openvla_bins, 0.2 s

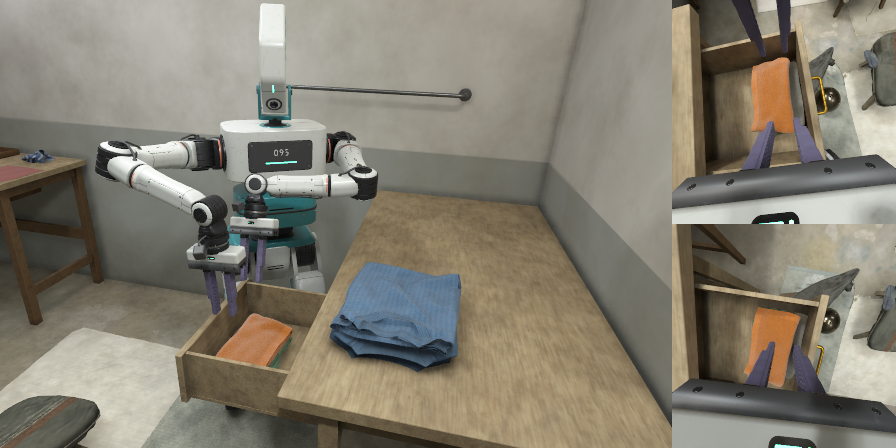R -275 210 1044, 3 93 37, -97 -5 23, 34. L -237 149 1188, -6 100 0, -97 -6 23, 34. Base. Camera 1432, 3 -92 -38

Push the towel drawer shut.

118 125 135 126 131 120 67 140 116 130 130 133 130 77 128 128 128
